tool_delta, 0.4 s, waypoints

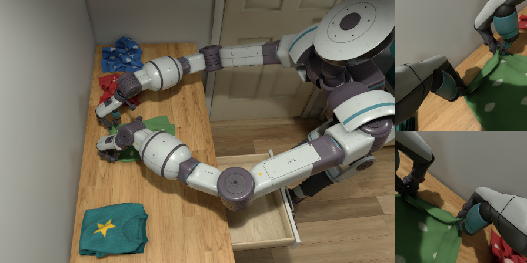R -343 1178 932, 0 100 0, -97 0 -24, 0, tips 21 43 153, 30 61 154, 7 59 153. L -305 1176 760, 0 100 1, 99 0 -11, 0, tips 21 -48 153, 30 -63 155, 7 -53 150. Base. Camera 2019, 4 79 61, 100 -5 0

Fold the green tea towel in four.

R500499496500500500500t505535485i497477488m500492496 L500500500t505465484i498526488m500503498
